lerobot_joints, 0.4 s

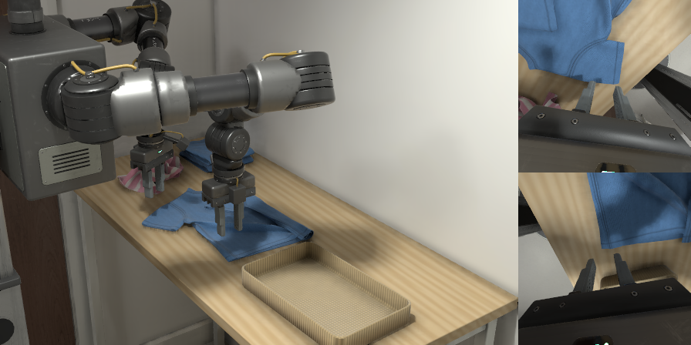R joints 94 22 -117 126 -66 -11 100, 391 -168 87, 0 0 -100, 100 1 0, 34. L joints 92 9 -114 130 -70 -14 143, 342 104 88, 0 0 -100, -90 -43 -1, 34. Torso joints 791. Base. Camera -372 -1405 867, 51 76 -41, 83 -56 0
{"right_j1.pos": 94.4, "right_j2.pos": 21.8, "right_j3.pos": -117.5, "right_j4.pos": 125.7, "right_j5.pos": -66.4, "right_j6.pos": -11.4, "right_j7.pos": 100.1, "right_grip.pos": 31, "left_j1.pos": 91.8, "left_j2.pos": 9.3, "left_j3.pos": -114.1, "left_j4.pos": 129.8, "left_j5.pos": -70.5, "left_j6.pos": -13.7, "left_j7.pos": 143.3, "left_grip.pos": 31, "t1.pos": 790.7, "forward.pos": 0.0, "left.pos": 0.0, "turn_left.pos": 0.0}

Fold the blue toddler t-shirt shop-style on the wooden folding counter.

{"right_j1.pos": 92.5, "right_j2.pos": 21.2, "right_j3.pos": -117.8, "right_j4.pos": 126.7, "right_j5.pos": -66.7, "right_j6.pos": -13.8, "right_j7.pos": 101.5, "right_grip.pos": 31, "left_j1.pos": 90.0, "left_j2.pos": 7.0, "left_j3.pos": -114.9, "left_j4.pos": 130.8, "left_j5.pos": -70.9, "left_j6.pos": -16.1, "left_j7.pos": 149.4, "left_grip.pos": 31, "t1.pos": 796.8, "forward.pos": 0.2, "left.pos": 0.0, "turn_left.pos": 0.0}
